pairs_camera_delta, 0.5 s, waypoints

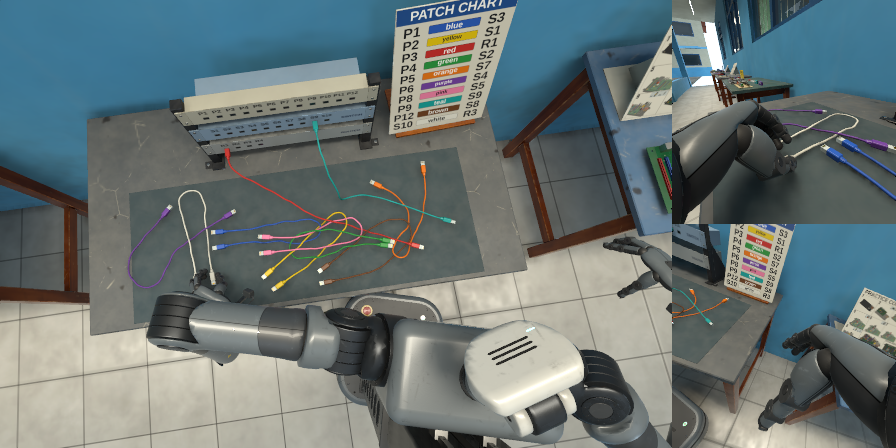R 681 109 968, -30 24 92, -6 -97 23, 96, tips 17 -13 122, 29 106 123, 6 107 125, -18 107 121. L -361 149 1155, -17 -48 86, 95 15 27, 20, tips 17 -28 124, 25 -65 124, 6 -65 125, -13 -40 66. Base. Camera 1196, 0 -21 -98

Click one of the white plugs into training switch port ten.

R: position x=+0 y=+0 z=+0 thumb thumb_x=+0 thumb_y=+0 thumb_z=+0 index index_x=+0 index_y=+0 index_z=+0 middle middle_x=+0 middle_y=+0 middle_z=+0 ring ring_x=+0 ring_y=+0 ring_z=+0 | L: position x=-1 y=+1 z=+20 rotation rx=-0.4 ry=-0.2 rz=-0.2 grip=+1 thumb thumb_x=+0 thumb_y=+0 thumb_z=+0 index index_x=+0 index_y=+0 index_z=+0 middle middle_x=+0 middle_y=+0 middle_z=+0 ring ring_x=+0 ring_y=+0 ring_z=-1 | base forward=+0 left=+0 turn_left=+0.0
